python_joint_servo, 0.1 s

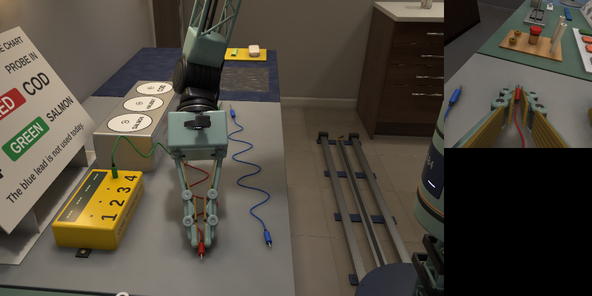R joints -10 52 110 76 51 22, 704 374 28, -12 75 -65, 99 16 0, 10. Torso joints 155. Base. Camera 607 932 526, 9 -87 -48, -100 -10 -1
arm.servo_j([-0.168, 0.914, 1.926, 1.329, 0.895, 0.391])
arm.gripper.move(0.010)
torso.move(0.155)
base.move(0.000, 0.000, 0.000)

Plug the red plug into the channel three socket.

arm.servo_j([-0.168, 0.903, 1.925, 1.317, 0.893, 0.402])
arm.gripper.move(0.000)
